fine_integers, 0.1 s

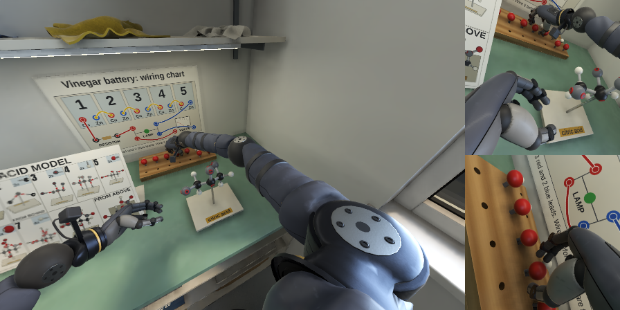R 828 -282 60, 36 -26 -89, 86 47 21, 41, tips 15 19 124, 24 75 125, 7 75 126, -10 40 66, -22 39 59. L 462 -61 146, -33 -85 -40, -94 27 21, 30, tips 15 -24 124, 24 -70 125, 6 -69 125, -10 -40 66, -21 -39 60. Base. Head -42 38. Camera 115 -57 583, 58 -52 -62, -67 -74 0
82825,-28240,6001,14131,22721,-463,4066,1514,1884,12431,2359,7450,12533,652,7451,12558,-975,4002,6602,-2153,3938,5928,46216,-6143,14577,13391,-15399,6142,3012,1518,-2422,12408,2393,-6958,12497,601,-6910,12523,-990,-4005,6577,-2148,-3899,5976,0,0,0,-7315,6693

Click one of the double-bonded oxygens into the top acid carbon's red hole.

82871,-28273,6027,14124,22710,-459,3877,1519,2138,12432,2358,7251,12532,652,7208,12560,-982,4022,6569,-2131,3906,5848,46197,-6150,14580,13388,-15400,6142,3027,1450,-2414,12412,2396,-7025,12495,640,-6951,12527,-994,-4013,6579,-2143,-3894,5966,1,0,1,-7301,6692
